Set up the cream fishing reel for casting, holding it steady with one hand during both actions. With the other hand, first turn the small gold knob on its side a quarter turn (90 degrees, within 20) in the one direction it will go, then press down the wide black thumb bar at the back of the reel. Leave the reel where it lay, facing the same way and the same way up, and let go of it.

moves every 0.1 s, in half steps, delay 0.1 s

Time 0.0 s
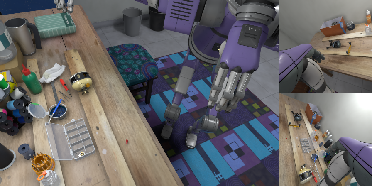C549 R461564392500600500467500406096t515488623i521606624m504606625r487607622e479571461 L551574320500600500533500594096t515512623i521394624m504394625r487393622e630540322

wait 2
Ri501500500r500489501
Ri502500500m501500500r500458494
Ri502500500m502500500r502437467
Rm502500500r503449447
Rr502477457
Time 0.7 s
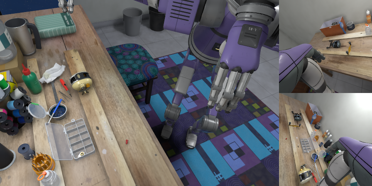C549 R461564392500600500467500406096t515488623i523605624m505606625r488563614e479571461 L551574320500600500533500594096t515512623i521394624m504394625r487393622e630540322

Rr501496479
Rr500499493
Rr500500495
Lm500502500
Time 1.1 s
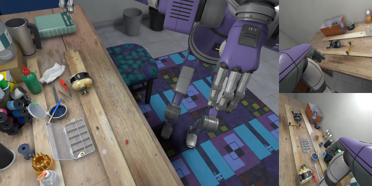C549 R461564392500600500467500406096t515488623i523606624m506606625r490539570e479571461 L551574320500600500533500594096t515512623i521394624m504394625r487393622e630540322

Rr500501498 Li498500500m500519499r500511501
Li496500500m500544485r500542494
Li495500500m501555462r502563467
Lm502541456r503551448
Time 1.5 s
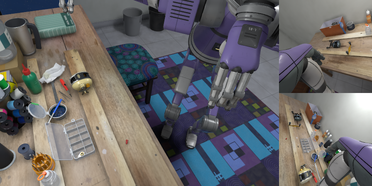C549 R461564392500600500467500406096t515488623i523606624m506606625r490540566e479571461 L551574320500600500533500594092t515512623i519394624m504416623r487410622e630540322

Li498500500r503524456
Lm501504487r501504478
Lm501501494r500501493
Li500501500m500500495r500499495
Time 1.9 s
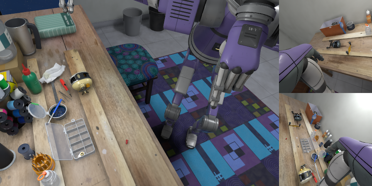C549 R461564392500600500467500406096t515488623i523606624m506606625r490540566e479571461 L551574320500600500533500594072t515512623i516395624m506456579r490461571e630540322

R499508498500502500500 L495500504498504501500t500497501i500503501
R496522495500506500500t500501500i501499500m500499500 L486500513497510503500t500487503i500513503m500500497r500500497
R490542493500510500500 L474500525494518507500t500496501i500506501m500500499r499500500
R489562490500516500500 L461502535490526511500t500496500r500500501
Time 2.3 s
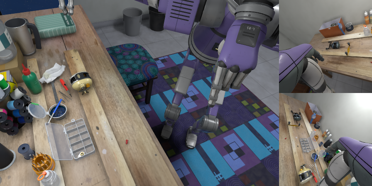C549 R460566391500600500465500406096t515488623i523605624m506606625r490540566e479572463 L549574321499600499536501593066t515508624i516399625m506456574r490460566e630540322

R487570486500518500500t500502501i500499501m500498500 L455502541488530512500t500498499i500502499m500500501r500500501
R484576485500520500500t501502501m500498500 L452502544488532512500t500496500i500505500
R484578485500520500500t500502501m500498500 L452502544489532514500t500492500
R485576487500520500500i500498501 L454502543489532514500t500495500i500505500e485506500
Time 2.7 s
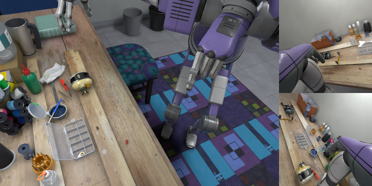C549 R457580389500600500453500412096t515490624i524604625m506604625r490540566e484574469 L540574329490599492555513583056t515502624i516406625m506456574r490460566e626542322

R485574487498518501500t500504501m500499500 L454500543489532514500t500491500i500510500e485506500
R485574487498518501500t500501500i499500500 L453500541486532513500t499492500i499506500e480510500
R485574487500518500500t500502501i500501500m500499500 L453502541488532512500t500488500i500510500m500500499r500500498e479514498
R486576484500518500500t500507501i500498500m500496500r500500499e500512500 L453504541489534514500t500499500i500501500m501500500r500500499e479516498
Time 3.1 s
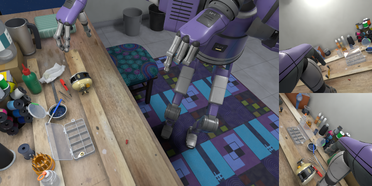C549 R454597386500600500441500419095t515493625i524602626m506603625r490540566e486575473 L529574338478597486571526566043t515493625i515415626m506456574r490460566e622544322

R487578486500514500500t500502500i500501500m500499500r501500500e499516498 L451504542489534514500t500497500i500506500m500501500e479516498
R491576489500508500500t500506501i500499500m500497500r500500499 L453502541489532514500t500494500i500509500m500500501r500500501
R493564494500504500500t500496499m500501500r500500501 L463502535490526511500t500490500i500512500
R496548495i500499500e499514498 L472502526493520510500t500490500i500511500
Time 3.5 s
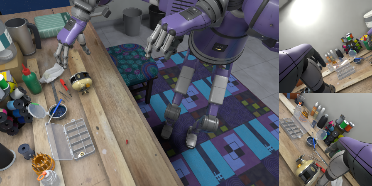C549 R452611383500600500434500425091t515496625i524602625m506601625r490540566e486577473 L519575346467593485581536547035t515489625i515420626m506457574r490460565e617547322

R497526497e497520499 L483500516496512506500t500490500i500506500
Re500510500 L494500505t501493499i501510498m500500498r500500499
R500502500 Lt502480494i503522493m500500497r500500497
Lt500498500i499500500m499500500r500499500
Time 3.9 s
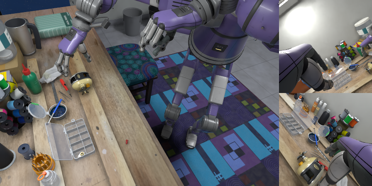C549 R451620382500600500433500426093t515493624i524601625m506601625r490540566e486579473 L514575351460590485584543534015t515475625i516434625m506456574r490460566e615549322

Lt500494499i500503500m500500499r500499500
Lt499508502i498487503m500500502r500500502
R500500500 L500500500t499505501i499493501
R500512500 Lm500500501
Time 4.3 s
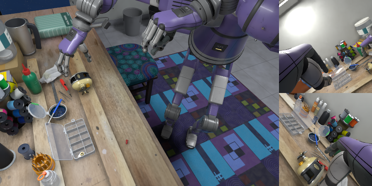C549 R451620382500600500433500426094t515492624i524601625m506601625r490540566e486579473 L514575351460590485583543535005t516468623i516440624m506456573r490459565e615549322

R500526500
R500540500
R500548500
R500548500
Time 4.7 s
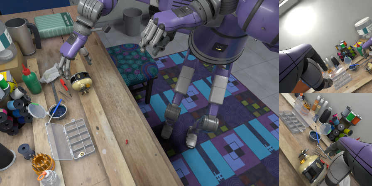C549 R451625382500600500433500426094t515492624i524601625m506601625r490540566e486579473 L514575351460590485583543535013t515473624i515434625m506456574r490460566e615549322

R498542501
R500528500
R501520502
R500510500
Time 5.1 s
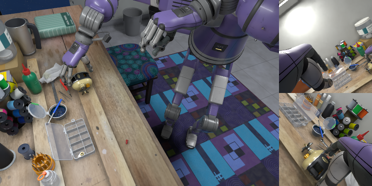C549 R451634382500600500433500426094t515492624i524601625m506601625r490540566e486580473 L514575351460590485583543535013t515473624i515434625m506456574r490460566e615549322

hold
R500500500
Rt500505500i500496500m500497500
Rt500510500i500491500m500491500
Rt500513500i500488500m500488500
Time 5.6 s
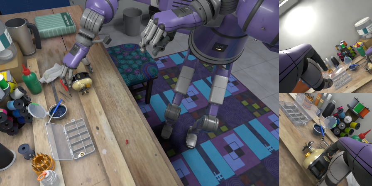C549 R451635382500600500433500426092t515493624i524600625m506601625r490540566e486580473 L514575351460590485583543535013t515473624i515434625m506456574r490460566e615549322

Rt499512500i500489500m500488500
Rt499513500i500488500m500488500
Rt500501500i500501500m500488500
Rt501511500i500497500m500497499r500500499
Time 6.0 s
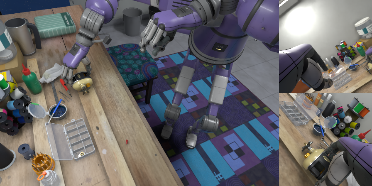C549 R451635382500600500433500426071t514503624i524590625m506588625r490540566e486580473 L514575351460590485583543535013t515473624i515434625m506456574r490460566e615549322

Rt502528498i499490500m500491498r500500497
Rt503544493i499482499m500484496
Rt504544492i499479499m500479496r500500497
Ri499477499m499476495r500500497
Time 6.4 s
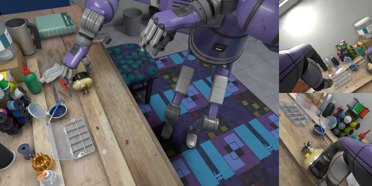C549 R451635382500600500433500426068t514507624i524590625m506589626r490540564e487580473 L514575351460590485583543535013t515473624i515434625m506456574r490460566e615549322

Rt504541491m499475494r500500497
Rr500500497
Rr500500497
hold
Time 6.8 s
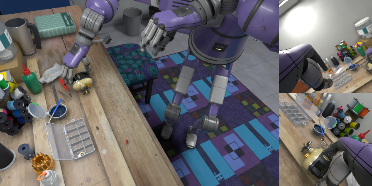C549 R451635382500600500433500426067t514507624i524589625m507589626r490540561e487580473 L514575351460590485583543535013t515473624i515434625m506456574r490460566e615549322

R500498500t505541491r500501497
R500490500
R500478500
R500460500i499479498r500501499
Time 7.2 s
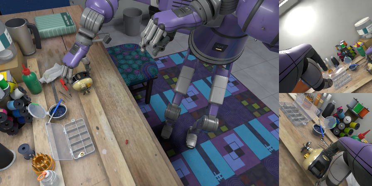C549 R451635382500600500433500426067t514507624i523589626m507589626r490541557e487580473 L514575351460590485583543535013t515473624i515434625m506456574r490460566e615549322

R500450500e498494501
R502456499e497494499
R501470497e497498499
R499484498e497500499
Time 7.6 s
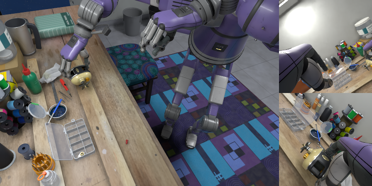C549 R451626382500600500433500426067t515507624i523588626m507589626r490542556e487579473 L514575351460590485583543535013t515473624i515434625m506456574r490460566e615549322

Re500500500
hold
hold
R508484494 L497504499
R520468486500500496500 L495510498
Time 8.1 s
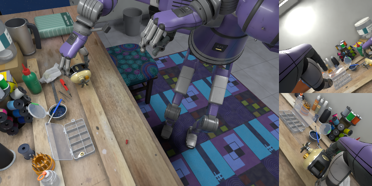C549 R451624382500600500433500426067t515507624i523588626m507589626r490542556e486579473 L514575351460590485583543535013t515473624i515434625m506456574r490460566e615549322

R540460473500500487500 L492518497
R559458460503500477500 L489522496
R571462449505498469500 L489524496
R576468445506496464500 L489524496
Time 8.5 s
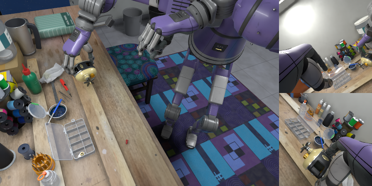C549 R459616377509600501433507426067t515507624i522588626m507589626r490542556e483579468 L512578350460590485583543535013t515473624i515434625m506456574r490460566e614551321

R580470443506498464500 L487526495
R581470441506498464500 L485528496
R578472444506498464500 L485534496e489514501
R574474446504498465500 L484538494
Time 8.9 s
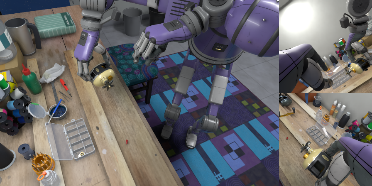C549 R477610365534594506439527426067t515507624i522588625m507589626r490542556e475575454 L509583349460590485583543535013t515473624i515434625m506456574r490460566e612555321

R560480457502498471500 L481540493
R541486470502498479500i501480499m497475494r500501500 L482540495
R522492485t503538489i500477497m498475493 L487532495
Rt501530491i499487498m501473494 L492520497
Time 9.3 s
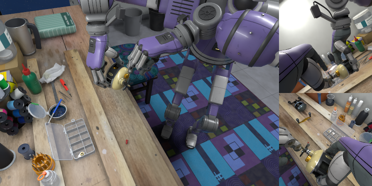C549 R491605356553584510447542426045t517523623i523576625m505589626r490542556e472572443 L506592348460590485583543535013t515473624i515434625m506456574r490460566e609560321

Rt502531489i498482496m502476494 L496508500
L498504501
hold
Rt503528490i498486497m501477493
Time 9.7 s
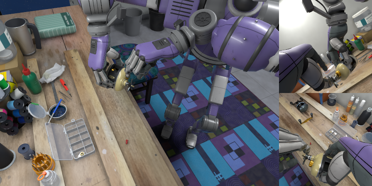C549 R492605356554584510448542426037t516527622i524574625m505583626r490543556e471572443 L504595347460590485583543535013t515473624i515434625m506456574r490460566e608562321

R500498500500502500500t503526492i498487498m501478494 L502498499
R501492497498504501500t503525492 L501494497502498499500
R503486492496508502500i498488498 L497486495503492497500
R506476484496514502500t503524493m500479494 L496478491506488495500
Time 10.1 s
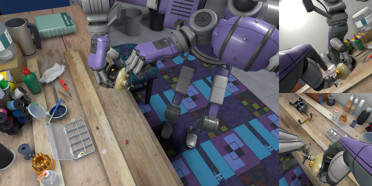C549 R492604355554584509447542426037t516527622i524574625m505582626r490543556e471572443 L505594347460590485583543535013t515473624i515434625m506456574r490460566e608562321

R508468479495518503500t503523493i498488498 L495470489510484493500
R509464476494520505500 L497468484510482493500
R508466479494520505500i498487498 L497468488510482493500e487468515
R507472481495516503500m501480494 L496474491506486495500e491468513
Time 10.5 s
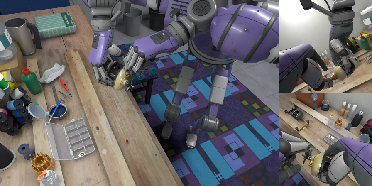C549 R493599352553585501439538431037t517527622i524574625m504582627r490543556e471570440 L504590345465593487581537545013t515473624i515434625m506456574r490460566e606557323

R503482488496510502500e499496487 L497482493505490496500e493472510
R504492494498506501500 Le499480507
R502498499
hold
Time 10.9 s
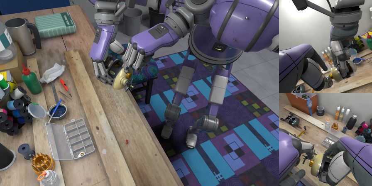C549 R494595348550586492431535437037t517527622i523574625m504582627r490543556e470569438 L504585343469595488578532554013t515473624i515434625m506456574r490460566e604552325

hold
L499504498
Rt504523493 L497510497e501494502
L497518497e502488504
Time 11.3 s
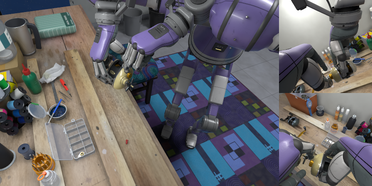C549 R494594348550586492430535437037t517527622i523574625m504582627r490543556e470569438 L503585343469595488578532554013t515473624i515434625m506456574r490460566e604551325

L495520498e501494502
L494518496e497506499
L497514497502502499500e499506498
L499508498
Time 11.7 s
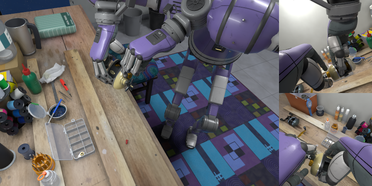C549 R494594348550586492430535437037t518527622i523574625m504582627r490543556e470569438 L502589342469594488578532554013t515473624i515434625m506456574r490460566e604551326

R500500500
hold
hold
L500498500500502500500
L499496498500504500500t500497500i500501500
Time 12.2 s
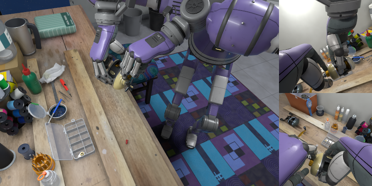C549 R494595348550586492430535437037t518527622i523574625m504582627r490543556e470569438 L502590342470595489578531554013t515473624i515434625m506456574r490460566e604551326

Lt500495500i500504500
Lt500495500
Lt500496500i500504500
Lt500496500i500504500
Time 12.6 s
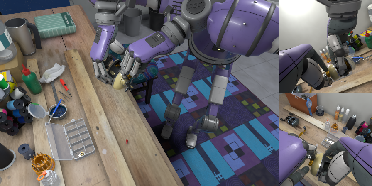C549 R494595348550586492430535437037t518527622i523574625m504582627r490543556e470569438 L502590342470595490579531553008t515469624i515437625m506456574r490460566e604551325

Lt500496500i500504500
Lt500498500i500504500
Rt502522494i499488498 Lt501493498i501507498
Lt502479491i504521491m500500497r500500497
Lt504466483i506532482
